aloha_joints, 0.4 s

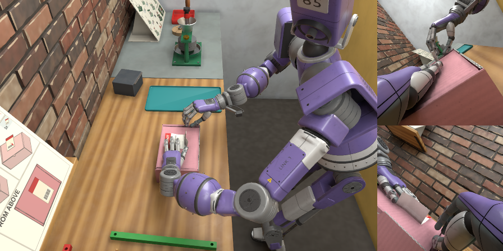R joints 19 47 -39 126 147 33 -111, 439 -111 873, 58 22 -78, 74 27 62, 11, tips 16 37 122, 21 64 126, 4 63 125, -13 64 122. L joints 66 36 -66 73 123 -49 -88, 490 50 801, 5 -41 -91, -8 91 -42, 31, tips 57 -103 75, 26 -144 97, 4 -154 101, -19 -145 97. Torso joints 453. Base. Camera 395 828 1752, 4 -73 -69, -100 -4 -1
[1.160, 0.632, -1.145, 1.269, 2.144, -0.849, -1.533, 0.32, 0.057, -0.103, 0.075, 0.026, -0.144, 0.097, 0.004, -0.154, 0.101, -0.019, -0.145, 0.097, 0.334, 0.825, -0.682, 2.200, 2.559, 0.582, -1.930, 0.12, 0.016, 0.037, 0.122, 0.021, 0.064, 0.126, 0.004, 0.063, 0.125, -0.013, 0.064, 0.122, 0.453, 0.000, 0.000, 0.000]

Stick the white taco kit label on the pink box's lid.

[1.218, 0.667, -1.208, 1.312, 2.059, -0.840, -1.417, 0.15, 0.055, -0.104, 0.075, 0.024, -0.133, 0.106, 0.006, -0.146, 0.109, -0.017, -0.138, 0.105, 0.336, 0.815, -0.684, 2.185, 2.554, 0.579, -1.929, 0.24, 0.014, 0.025, 0.126, 0.021, 0.064, 0.126, 0.004, 0.063, 0.125, -0.013, 0.064, 0.121, 0.452, 0.000, 0.000, 0.000]
